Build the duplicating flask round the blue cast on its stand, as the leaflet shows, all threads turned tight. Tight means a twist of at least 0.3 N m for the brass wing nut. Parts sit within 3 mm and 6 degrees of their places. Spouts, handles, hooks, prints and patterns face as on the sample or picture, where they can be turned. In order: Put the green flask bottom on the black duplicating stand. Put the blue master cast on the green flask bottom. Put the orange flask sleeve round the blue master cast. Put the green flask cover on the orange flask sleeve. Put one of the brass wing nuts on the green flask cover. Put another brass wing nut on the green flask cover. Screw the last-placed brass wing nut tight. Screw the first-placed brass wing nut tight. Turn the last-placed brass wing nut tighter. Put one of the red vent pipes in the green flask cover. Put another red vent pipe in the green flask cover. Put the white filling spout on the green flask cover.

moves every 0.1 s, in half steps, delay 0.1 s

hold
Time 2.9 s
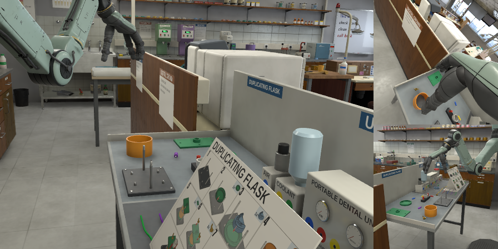C514 R439528593500600502569499572115t519487648i527625649m505626650r484626645e405531507

R501500498
R504500498 B500500501
hold
B500500503
R502498497 B500500504
R504498498500502500500 B500500505
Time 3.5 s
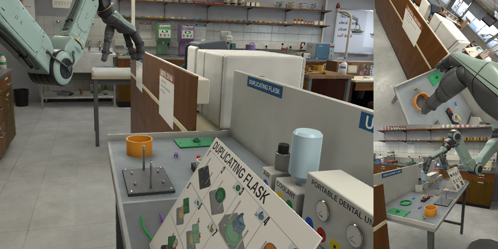C514 R439528594500600502569499573115t519487648i527625649m505626650r484626645e405531507

R508500496 B500500505
R509500495500502500500 B500500506
R512500494 B500500506
R513500493500502500500 B500500507
R515500491500504500500 B500500508
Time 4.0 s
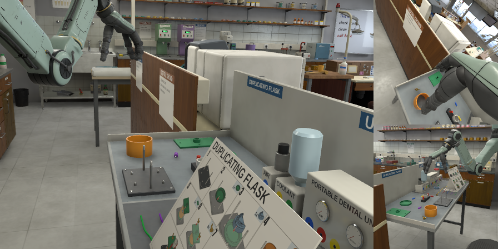C514 R438528594500600502568499573115t519487648i527625649m505626650r484626645e405531508

R515500494 B500500509
R516500492500502500500 B500500510
R520500491500504500500 B500500510
R522500489500504500500 B500500511
R524498489500504500500 B500500512
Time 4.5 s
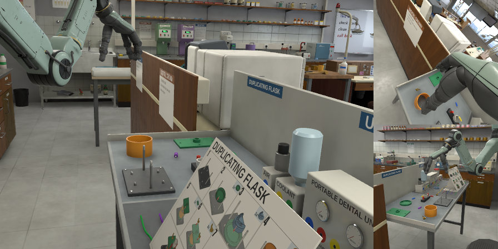C514 R437528595500600502568499573115t519487648i527625649m505626650r484626645e404532508

R526500487500504500500 B500500513
R527500488500504500500 B500500513
R528500487500506500500 B500500513
R530500485500506500500 B500500514
R532500485500506500500 B500500515
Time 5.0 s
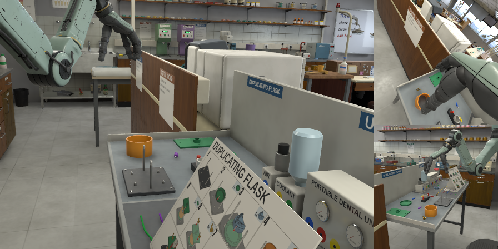C514 R436528595499600502568499574115t519487648i527625649m505626650r484626645e404532509

R532500485498506499500 B500500516
R532500485498506499500 B500500517
R535500485500506500500 B500500517
R539500483500506500500 B500500517
R541500481500506500500 B500500518
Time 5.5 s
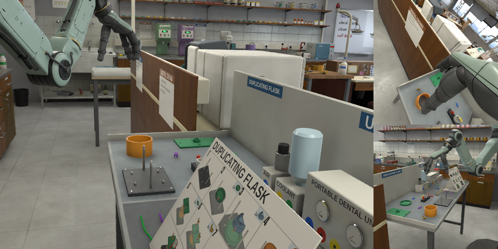C514 R435529595500600502567499574115t519487648i527625649m505626650r484626645e403532510

R541498481500508500500 B500500519
R541498481501508498500 B500500519
R541500481501508498500 B500500520
R543500481500508500500 B500500520
R546498480500508500500 B500500521
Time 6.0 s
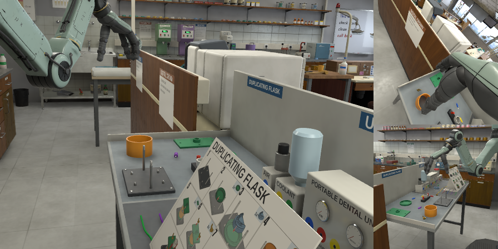C514 R435529595500600502567498574115t519487648i527625649m505626650r484626645e403533510

R547500479500508500500 B500500521
R549500477498508499500 B500500521
R549500477498508499500 B500500522
R549500477500508500500 B500500522
R549500477500510500500 B500500523
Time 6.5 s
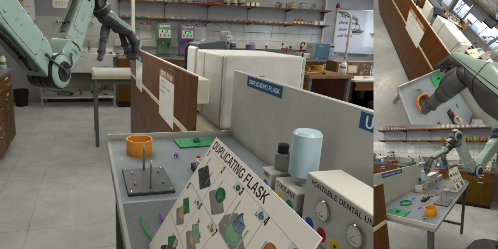C514 R435528596500600502567499575115t519487648i527625649m505626650r484626645e403534511

R551500477500510500500 B500500523
R551500477500510500500 B500500523
R553500475500508500500 B500500523
R553500475500508500500 B500500524
R553500475500510500500 B500500524
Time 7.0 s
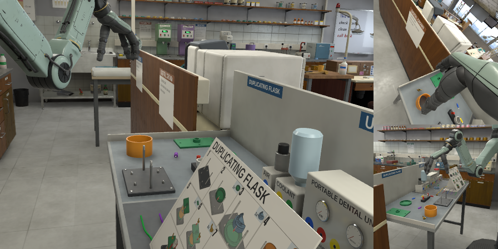C514 R434528596499600502567499575115t519487648i527625649m505626650r484626645e402534512

R554500477498510499500 B500500524
R556500475498510499500 B500500525
R557498474500510500500 B500500525
R557498474500510500500 B500500525
R557500474500510500500 B500500525
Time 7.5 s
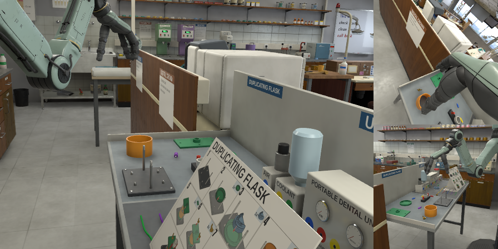C514 R434528596499600502567499575115t519487648i527625649m505626650r484626645e402535513

R557500474500510500500 B500500525
R558500475498510499500 B500500525
R558500475500510497500 B500500525
R557500474501512498500 B500500525
R557500474500512500500 B500500525
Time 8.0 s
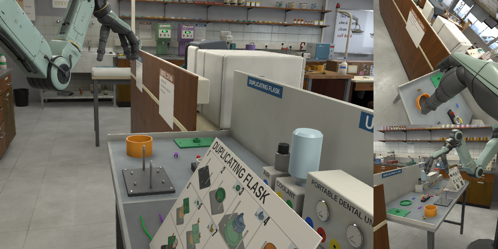C514 R434529596500600502567498575115t519487648i527625649m505626650r484626645e401536514

R558498475500510500500 B500500525
R558498475500510500500 B500500525
R557500474500510500500 B500500524
R557502474498510499500 B500500524
R557500474498510499500 B500500524
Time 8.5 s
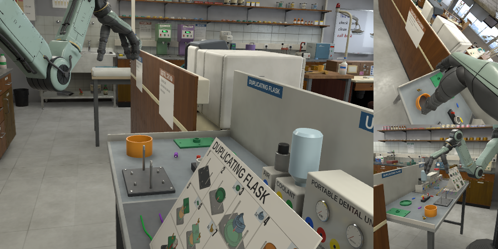C514 R435528595500600502567499574115t519487648i527625649m505626650r484626645e401536515

R556500475500510500500 B500500525
R556500475500510500500 B500500524
R556500475500510500500 B500500524
R556500475500510500500 B500500524
R554500474500510500500 B500500523
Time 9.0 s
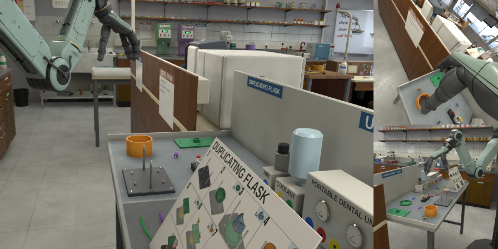C514 R435528595499600502567499574115t519487648i527625649m505626650r484626645e401536515

R554500474498510499500 B500500523
R556500475500510497500 B500500523
R551498477501508498500 B500500522
R551500477500508500500 B500500522
R553500475500510500500 B500500522
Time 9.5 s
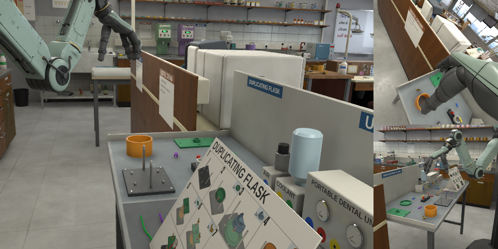C514 R436528595500600502567498574115t519487648i527625649m505626650r484626645e400537516

R550500476500510500500 B500500521
R549500477500508500500 B500500520
R549500477498508499500 B500500520
R547500479498508499500 B500500520
R547500479500508500500 B500500519
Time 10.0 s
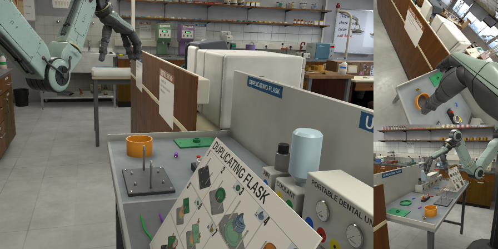C514 R437528595500600502568499574115t519487648i527625649m505626650r484626645e400537516

R545500479500508500500 B500500519
R543500478500508500500 B500500518
R542498480500508500500 B500500518
R541500481500508500500 B500500517
R541500481500508500500 B500500516
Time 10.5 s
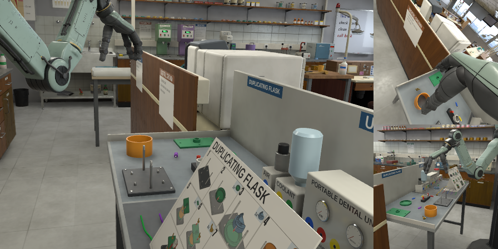C514 R437528594499600502568499573115t519487648i527625649m505626650r484626645e400537516

R541500481498508499500 B500500515
R539500483500506497500 B500500515
R535500485501506498500 B500500515
R532500485500506500500 B500500514
R532500485500506500500 B500500513
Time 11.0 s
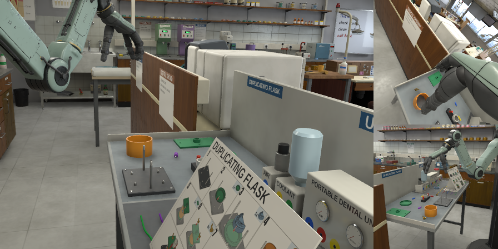C514 R439528594500600502569498573115t519487648i527625649m505626650r484626645e400537516

R532500485500506500500 B500500513
R530500485500506500500 B500500512
R528498487 B500500511
R527500486500504500500 B500500510
R526500487500506500500 B500500509
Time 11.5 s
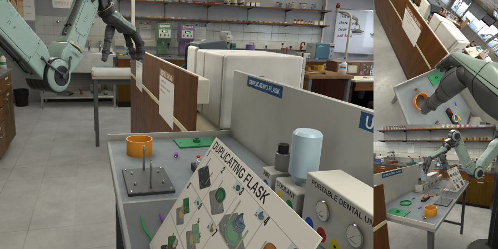C514 R439528593500600502569499573115t519487648i527625649m505626650r484626645e400537516

R524500489 B500500509
R522500492500504500500 B500500508
R519500492500504500500 B500500507
R519500489498504499500 B500500506
R517500491 B500500506
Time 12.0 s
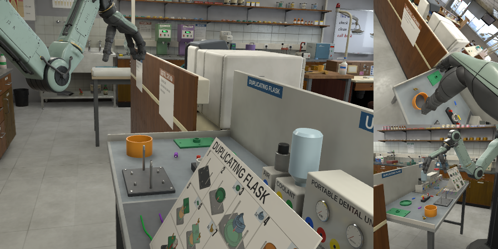C514 R441528593500600502570499572115t519487648i527625649m505626650r484626645e401537516

R513498493500502500500 B500500505
R512498494 B500500504
R512500494500502500500 B500500503
R509500495 B500500503
R508500496500502500500
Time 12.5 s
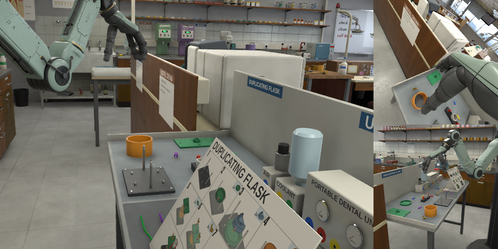C514 R442528592500600502570499572115t519487648i527625649m505626650r484626645e401537516

R505500497
R481500508500498500500
R474500510 B501500500
R487500500 B503500500
R496500492 B504500500
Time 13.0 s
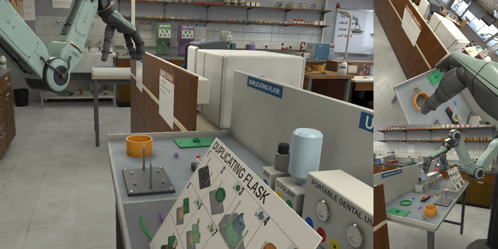C514 R439528593500600502569499572115t519487648i527625649m505626650r484626645e400537516

R497502490 B505500500
R497500488 B506500500
R496498486 B508500500
R496500486 B508500500
R496502486 B508500500
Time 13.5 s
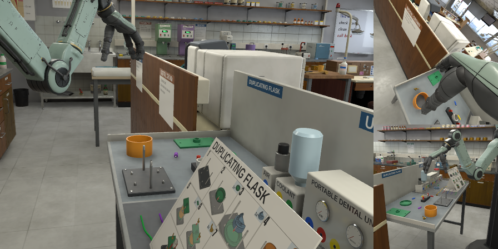C514 R439528593500600502569499572115t519487648i527625649m505626650r484626645e400538518

R495500483 B508500500
R494500482 B509500500
R495500483 B508500500
R496500486 B508500500
R494498488 B507500500
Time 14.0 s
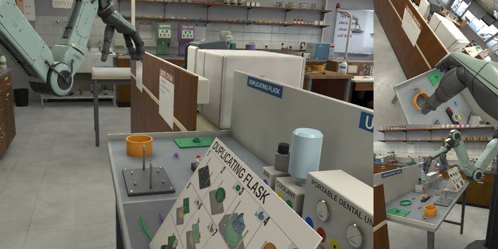C514 R439528593500600502569499572115t519487648i527625649m505626650r484626645e401541521

R496500489 B506500500
R497500490 B505500500
R497500490 B504500500
R499500494 B503500500
R500500497
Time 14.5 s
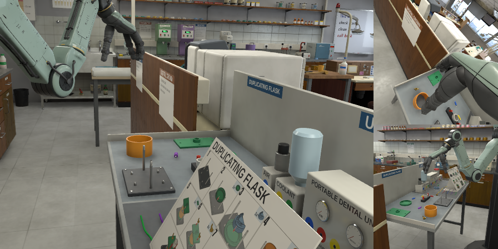C514 R439528593500600502569499572115t519487648i527625649m505626650r484626645e402542522

hold
hold
R519514492500502500500
R541530484500504500500
R560544476500506500500
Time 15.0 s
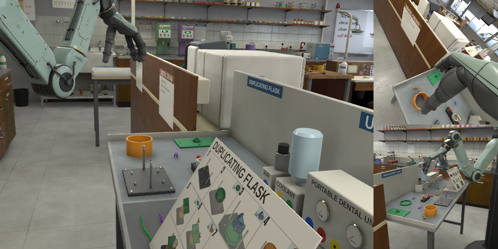C514 R443532592500600502570499571115t519487648i527625649m505626650r484626645e403543520

R571552472500508500500
R572556470500508500500
R572556470500506500500
R572554470501506498500
R572554470501508498500
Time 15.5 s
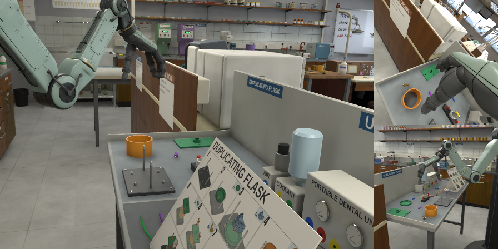C514 R463547584499600501575500567115t519487648i527625649m505626650r484626645e408549508

R573554469500508500500
R573556469498508499500
R572556470500508497500
R571554472501508498500
R568550472500508500500
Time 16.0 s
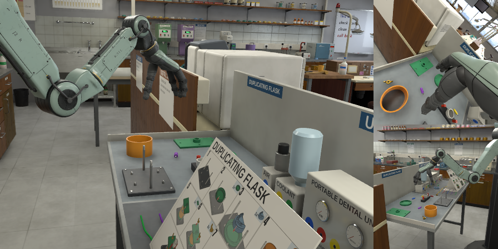C514 R483562576499600501579500561115t519487648i527625649m505626650r484626645e412551501

R561546475498506499500
R548534482500504497500
R530522488501504498500
R514510496
hold
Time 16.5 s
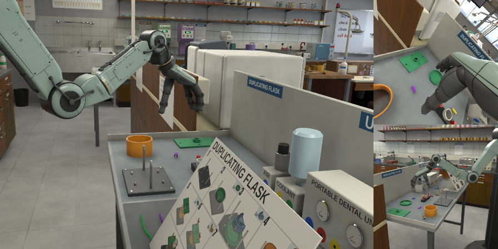C514 R495570571499600501582500557115t519487648i527625649m505626650r484626645e415551498

R500500500
hold
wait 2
B504500500
B516500500
B529500500
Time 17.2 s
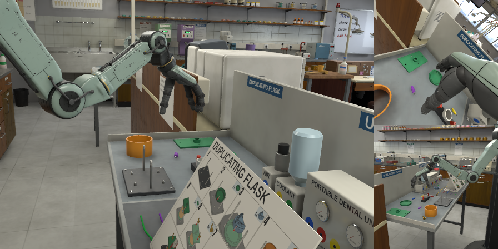C514 R495570572500600501582500557115t519487648i527625649m505626650r484626645e416551500

B537500500
B536500500
B527500500
hold
hold
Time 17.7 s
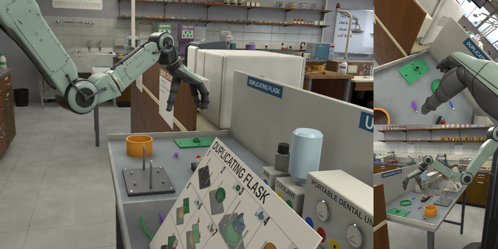C514 R501572589499600500582500557115t519487648i527625649m505626650r484626645e421551514

hold
hold
hold
hold
hold
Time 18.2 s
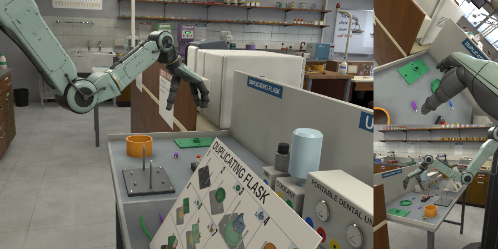C514 R500571588500600501582500557115t519487648i527625649m505626650r484626645e421551514

hold
hold
hold
hold
Rr500498500
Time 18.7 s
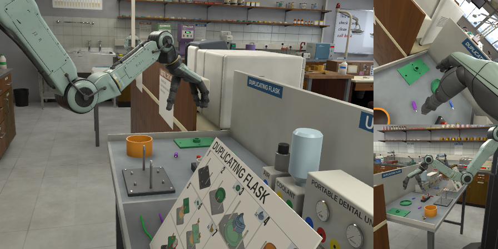C514 R500571588500600501582500557115t519487648i527625649m505626650r484626645e421551514

Ri502500500m501500500r500477500
Ri503500500m502500500r501439484
Rm503500500r502427449
Rr502450438
Rr502483452
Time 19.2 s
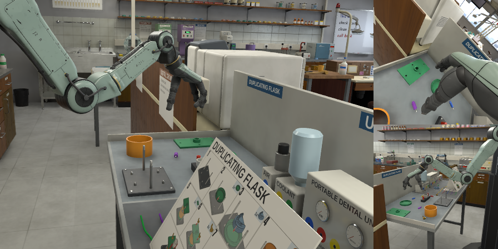C514 R500570588500600501582500557115t519487648i530625649m508626650r485554613e421551514

Rr501498484
Rr501500494
R504502498
R525514491
R548528485500502500500
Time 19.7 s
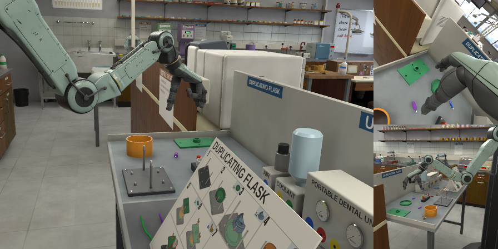C514 R501571588500600501582500557115t519487647i530625649m508626650r487548581e421551514

R571542478
R585548473500504500500
R588550470
R588550470500504497500
R585550470
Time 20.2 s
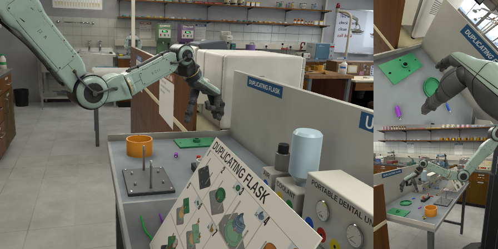C514 R520582581499600500583501556115t519487647i530625649m508626650r487548580e430546513

R580546474500502497500
R562534480
R541522487500502497500
R519510492
hold
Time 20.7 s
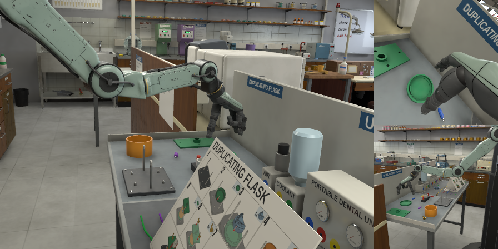C514 R539593575499600499584501554115t519487647i530625649m508626650r487548580e441538513

hold
hold
hold
R502502501
R500510500e500510500
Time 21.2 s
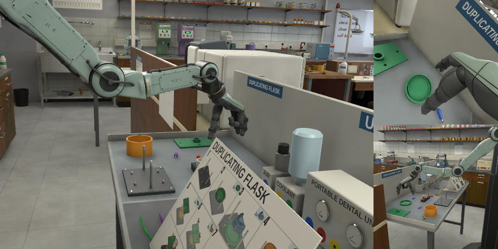C514 R539593575500600499584500554115t519487647i530625649m508626650r487548580e441539512

R500524500e500526500
R500534500e498538499
R500532500e500536500
R500520500e500522500
hold
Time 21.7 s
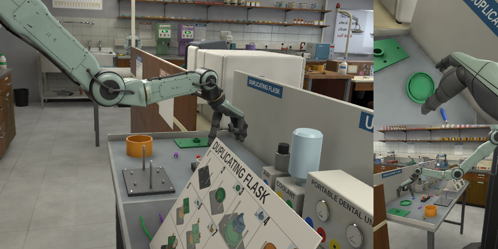C514 R539601575500600499584500554115t519487647i530625649m508626650r487548580e441546512

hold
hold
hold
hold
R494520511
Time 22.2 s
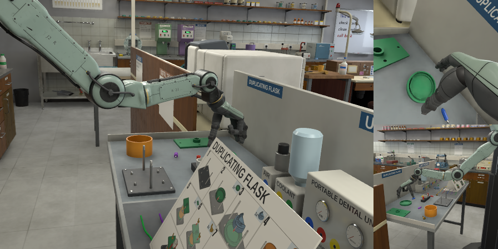C514 R539601575500600499584500554115t519487647i530625649m508626650r487548580e441546513

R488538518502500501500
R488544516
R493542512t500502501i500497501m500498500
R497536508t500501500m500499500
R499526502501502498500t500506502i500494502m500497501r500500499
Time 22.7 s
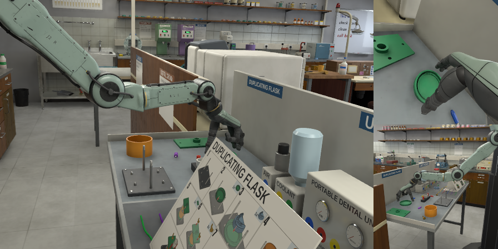C514 R537611578499600500584501554115t520488648i530624650m508625650r487548580e441545514

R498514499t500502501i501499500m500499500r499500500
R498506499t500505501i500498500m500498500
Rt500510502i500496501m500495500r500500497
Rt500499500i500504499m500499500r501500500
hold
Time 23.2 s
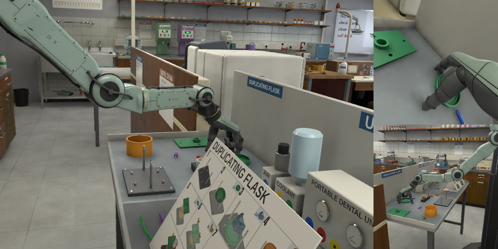C514 R537614578500600500585500553102t520496650i530615652m508621650r486548578e440546514

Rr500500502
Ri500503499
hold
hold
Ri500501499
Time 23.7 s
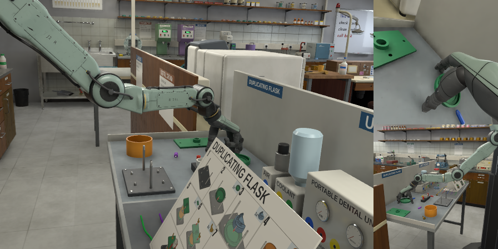C514 R537614578500600500585500553111t520491649i530620651m508622650r487548580e440546514

hold
hold
R501476498500502500500t500496499i501508498m500504500
R506452492500506500500
R516442480500516500500
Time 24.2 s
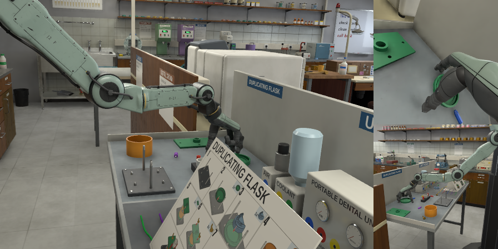C514 R537610578500600501585500552113t520489648i530620651m508624650r487548580e440546514

R526448467500528500500
R533466462500532500500
R534486463499532502500
R532498466499530502500
R526498470498528499500
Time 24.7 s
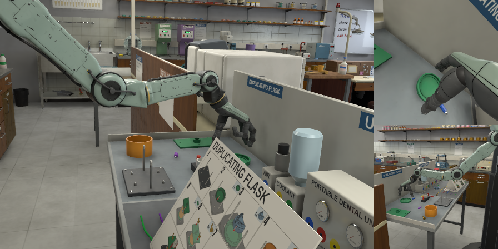C514 R545601569500600501596500528115t519487647i531623650m508626650r487548580e442545513

R519500477498520499500
R512500484500514500500
hold
hold
hold
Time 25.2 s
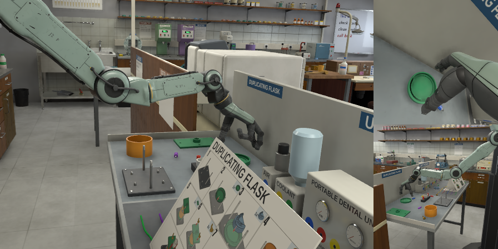C514 R549601564500600501599500514115t519487647i531623650m508626650r487548580e444543514

hold
R500498500
hold
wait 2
R498520509
R498540516
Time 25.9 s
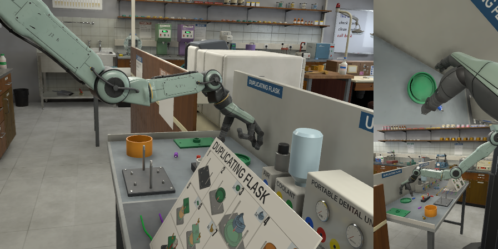C514 R549601565500600501599500514115t519487647i531623650m508626650r487548580e444542514

R498546516
R498544512t500501500i500499500m500498499
R499536504i499500500m500499500
R499526502t500508502i500496501m500495500r500500499
R500514500t500502501i500502499m500498500r500500501
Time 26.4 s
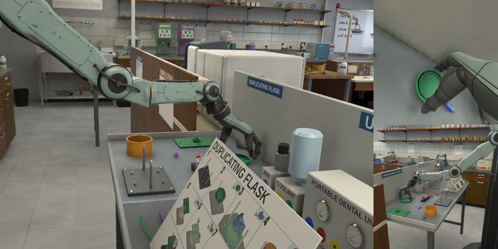C514 R548612568500600500599500514115t520488648i530620651m508624650r487548580e446540516

Ri501503499m500498500r500500501
R498502499r500500501
hold
Rt500503501i500502499m500498500
Rt500506500i500498499m500495500
